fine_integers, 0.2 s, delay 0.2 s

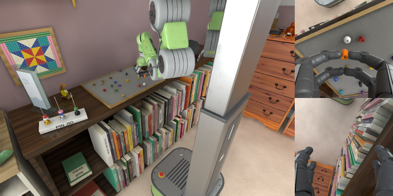R 252 -525 85, 0 0 -100, 91 41 0, 126, tips 18 -74 147, 18 74 147, -18 74 147, -18 -74 147. L 442 -5 72, 16 -7 -98, 39 92 -1, 10, tips 18 14 130, 18 -12 130, -18 -7 128, -18 7 128. Base. Camera -303 664 549, 61 -57 -55, -69 -72 -3
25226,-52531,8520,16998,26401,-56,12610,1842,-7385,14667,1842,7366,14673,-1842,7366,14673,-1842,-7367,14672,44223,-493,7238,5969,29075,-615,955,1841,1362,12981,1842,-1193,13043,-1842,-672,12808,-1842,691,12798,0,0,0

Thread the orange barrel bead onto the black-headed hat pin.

25223,-52548,8519,16995,26395,-69,12610,1842,-7381,14668,1842,7362,14674,-1842,7362,14674,-1842,-7362,14674,45804,9706,9716,5477,29173,-423,0,1841,987,12802,1842,-602,12786,-1842,-527,12749,-1842,544,12735,1,-5,-1
